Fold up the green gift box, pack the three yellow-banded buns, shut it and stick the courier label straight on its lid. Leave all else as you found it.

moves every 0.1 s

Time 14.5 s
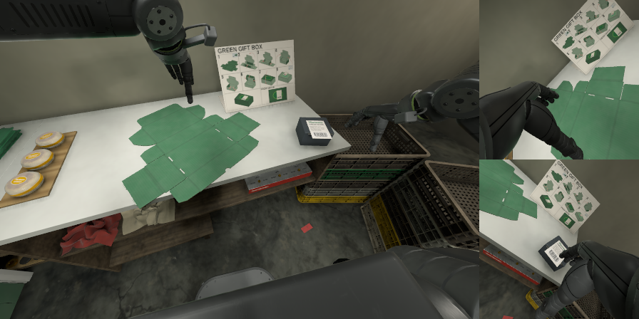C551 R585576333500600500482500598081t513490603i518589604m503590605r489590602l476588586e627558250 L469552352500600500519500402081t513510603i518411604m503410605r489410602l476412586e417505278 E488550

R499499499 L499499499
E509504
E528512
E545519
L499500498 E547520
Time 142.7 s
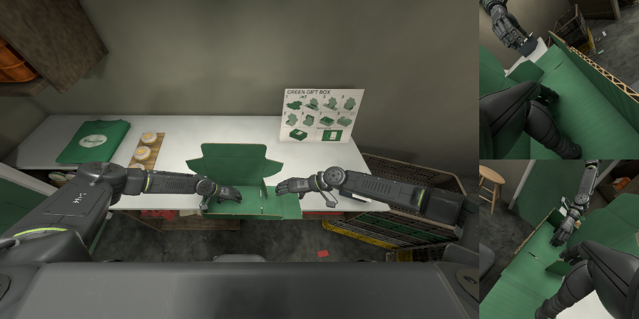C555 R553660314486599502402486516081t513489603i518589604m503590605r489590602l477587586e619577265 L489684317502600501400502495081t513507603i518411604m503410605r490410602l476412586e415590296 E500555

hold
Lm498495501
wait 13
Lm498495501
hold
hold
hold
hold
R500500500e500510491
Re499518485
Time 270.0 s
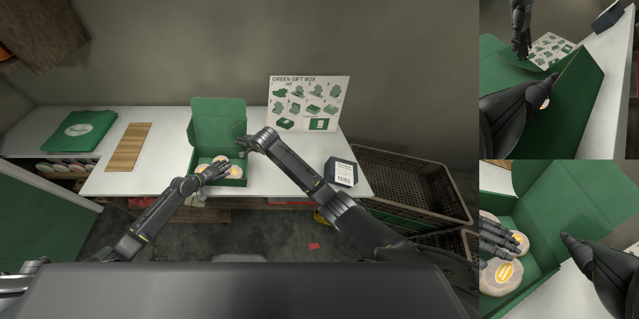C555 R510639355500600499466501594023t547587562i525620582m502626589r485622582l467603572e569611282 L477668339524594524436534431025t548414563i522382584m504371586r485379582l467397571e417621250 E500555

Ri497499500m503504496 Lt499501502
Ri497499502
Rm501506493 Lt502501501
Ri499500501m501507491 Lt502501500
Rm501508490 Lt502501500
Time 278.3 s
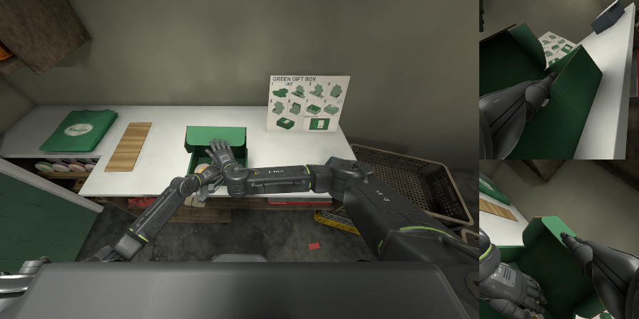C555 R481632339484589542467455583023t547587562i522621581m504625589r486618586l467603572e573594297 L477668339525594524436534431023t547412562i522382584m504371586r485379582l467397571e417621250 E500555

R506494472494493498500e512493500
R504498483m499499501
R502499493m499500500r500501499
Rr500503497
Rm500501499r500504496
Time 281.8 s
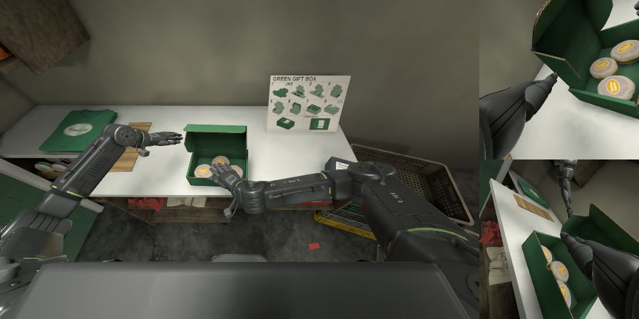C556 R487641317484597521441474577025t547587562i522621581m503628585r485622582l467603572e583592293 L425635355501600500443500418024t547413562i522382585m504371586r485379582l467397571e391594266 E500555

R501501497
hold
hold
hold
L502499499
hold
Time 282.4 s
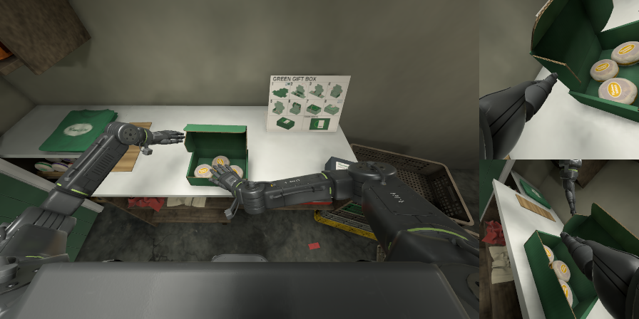C556 R487642316485597520440475576025t547587562i522621581m503628585r485622582l467603572e583592293 L428634356500600500443500418024t547413562i522382584m504371586r485379582l467397571e392594267 E500555

R502499499
hold
hold
hold
R497497501506504503500 L496500494502507499500
R494494504512509507500 L491500488503514497500i500501500
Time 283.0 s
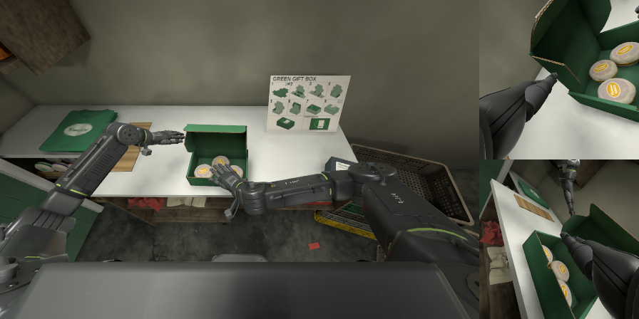C556 R487642316484597521441474577025t547587562i522621581m503628585r485622582l467603572e583592293 L428634356500600500442500419024t547413562i522382584m504371586r485379582l467397571e391594267 E500555

R490491506517512510500 L490500483505519496500
R489488508519513511500 L493500481505519496500
R489485510520514512500 L500501484i500496495
R489482513520514512500e483529480 L508501488
R490474519520513511500e482530477 L514501493500503500500
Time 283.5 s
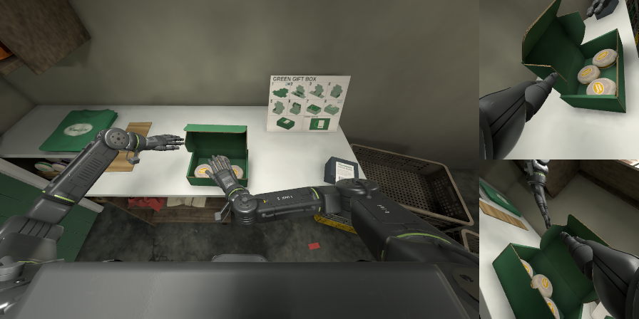C555 R482636322477584549462446575025t547587562i522621581m503628585r485622582l467603572e578602287 L426635350505600505426507433024t547413562i522383585m504371586r485379582l467397571e388593262 E500555

R491465525518512510500e482528477 L517500495
R494453531513509507500e485520483 L513500496500501500500
R498448536e489509494
R502457545504503502500e494496507 Li501497496
R504473551e496489515
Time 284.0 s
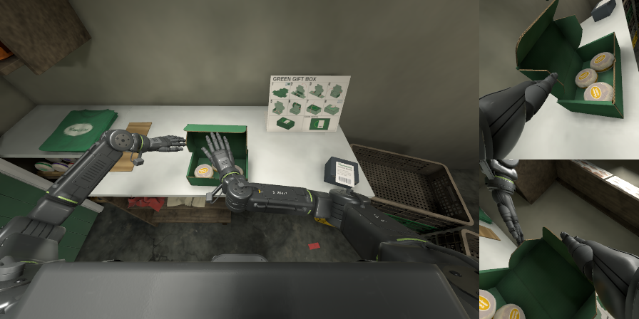C555 R480619336477575562473434570025t547587562i522621581m503628585r485622582l467603572e573608282 L430635349505600505426507434024t547413562i521382585m504371586r485379582l467397571e389594262 E500555

R504493545e497490513 Li502497495
R503509532e497495507 Li502497495
R502517511498500500500 L501501496i501497495
R502520493495500498500 L501503493i501497494
R502517481491500496500 L501505490i500497494
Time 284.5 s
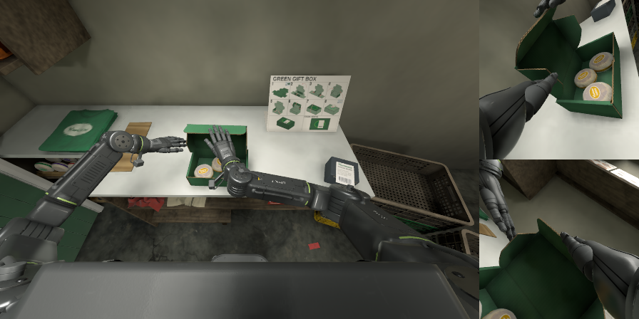C556 R481622345477576561473435571025t547587562i522621581m503628585r485622582l467603571e572607284 L430636348505600505426507434025t547413562i523381583m504371586r485379582l467397571e389594261 E500555

R503513476486499495500 L501506489i500498495
R503508475483498493500 L501506490i500498495
R504506476481498492500 L500507490i500500497
R504507476484496493500 L500507491i500500501
R505510476488495495500i500499501l499499501e506496502 L500507490i500499500
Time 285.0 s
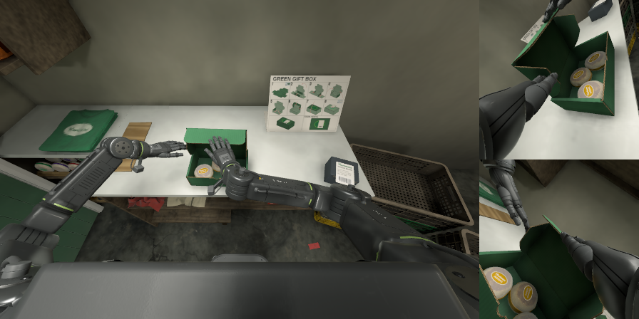C556 R482627335483589542466455583025t547587562i522621580m503629585r485622581l467603571e573606285 L430639344505600505426507434026t547413562i522379579m504371586r485379582l467397571e387594258 E500555

R506514477491494496500m501499501 L501507490i500498499
R506516477493493497500 L501507490i500501502
R507517477494492497500m501499502 L501508491i500501501
R506515478494491497500m501499502l501500500 L501508492i500502503
R505511484r500498502 L501506494i500501501
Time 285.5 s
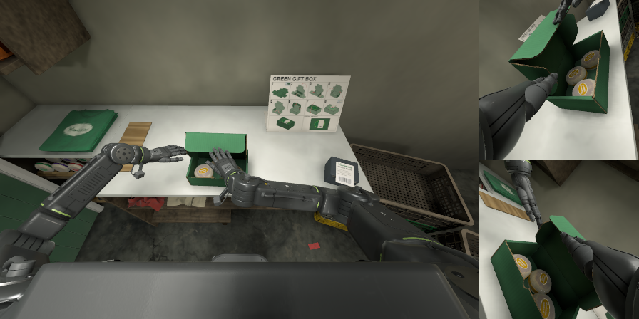C555 R484633326484593532456464582025t547587562i522620581m504630584r485623580l466603572e577606283 L429642341505600505426507434025t547413562i522379581m504371586r485379582l467397571e386594255 E500555

Rm500498503
Rm500498503r500498503
Rm500498502
Rm500500499r500499501
Rm500502498r500501499
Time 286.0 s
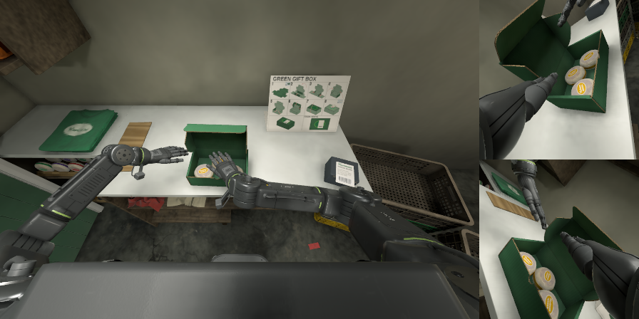C556 R484634325484594530454466582024t547587562i522620581m504627588r485621583l467603572e578606283 L429643341505600505425507434025t547413562i522380581m504371586r485379582l467397571e386594255 E500555

Rm500502497
Rr500500499
Rr500499500 L501499498
hold
L502499498
hold
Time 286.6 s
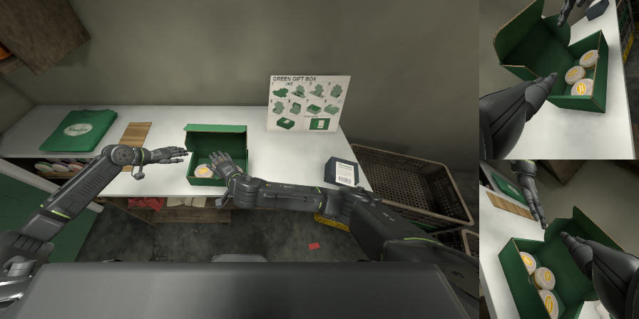C556 R484634325484594530454466582024t547587562i522620581m504627589r485621582l467603572e578606283 L430643341505600505426507434025t547413562i522380581m503371586r485379582l467397571e386594255 E500555

hold
hold
R524501497498498499500 L497499482501497499500
R546502496496497498500e544481492 L496499467502493498500
R564504495494495497500e561471487 L501502462504488497500
R571504496493494496500e564463485 L512505468506484495500
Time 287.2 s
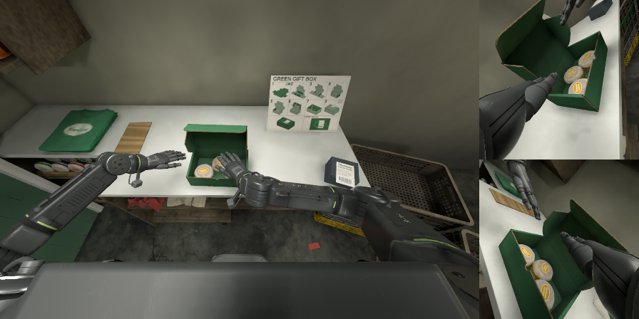C556 R495635324484595527451469582024t547587562i522620581m504627589r485621582l467603572e589602280 L429643334506600507430510429025t547413562i522380581m503371586r485379582l467397571e383590247 E500555

R573506498491493494500 L529512478508486492500
R573507501490492493500 L543517487511490490500
R573508506489491492500 L555521495512496490500
R571508512489490492500 L562523500512500491500
R561506525489490492500 L566523504510501493500
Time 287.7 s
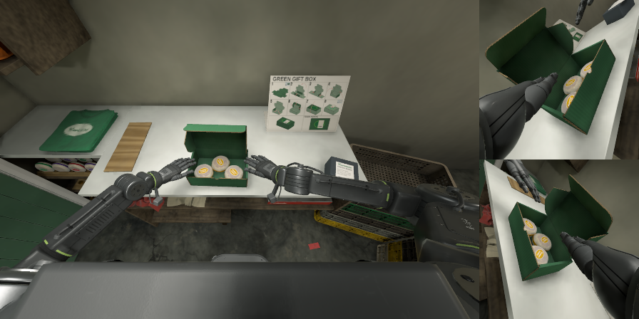C555 R523639324491599513440485578024t547587562i522620581m504627589r485621582l467603572e610585274 L444650329516596521442527423025t547413562i522380581m503371586r485379582l467397571e389601238 E500555

R547504539489492492500 L568524507507502495500
R524500553491495493500e489473532 L568524512
R504497559493498495500 L565525515
R494496546 L555529515
R494496527 L543532512
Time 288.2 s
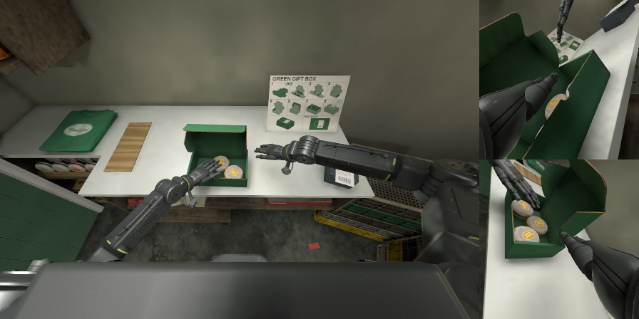C556 R533640342499600500433499574024t547587562i522620581m504627589r485621582l467603572e608574283 L470660333521594526442534426025t547413562i522380581m503371586r485379582l467397571e409618242 E500555

R497497510500500499500 L527531507
R496498501 L514525502
R481500498 L505517499
R464501497500502500500 Lt500500501
R452500500500508500500 L499509499500500501500
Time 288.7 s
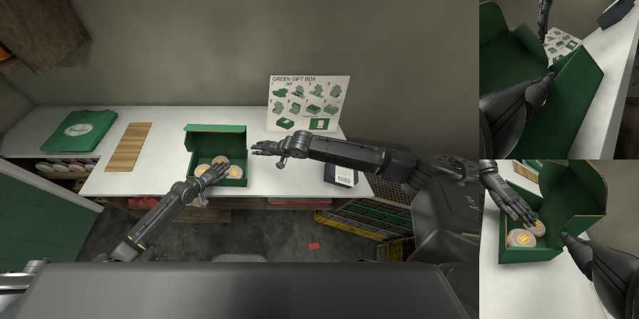C555 R530639345500600500433500575024t547587562i522620581m504627589r485621582l467603572e604576288 L476668336522594527442535426023t545411560i522380581m503371586r485379582l467397571e415621246 E500555

R449498505500514500500 Lt501501503
R453496513501518500500 L499508500t502502503
R458495521501520500500 Lt501503505
R464497531501520500500m500502497
R470499537501519500500m501504495e455506521 Lt501504506
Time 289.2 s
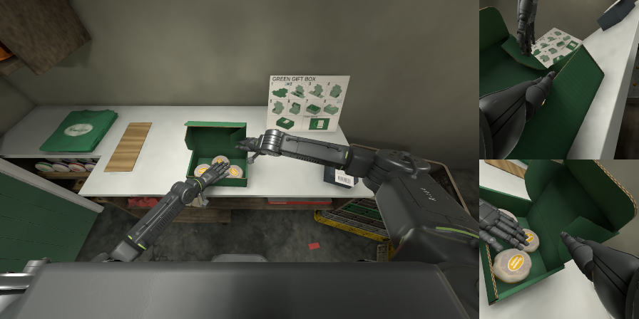C555 R511639351500600500452500588023t547587562i522620582m502625591r485621582l467603572e588583296 L477668337523593527443536426023t546411560i522380581m503371586r485379582l467397571e415621246 E500555

R480500531501514500500
R489500519m502505493
Rm502506492
Rm502507491 Lt503504506
Rm501507490 Lt503505506
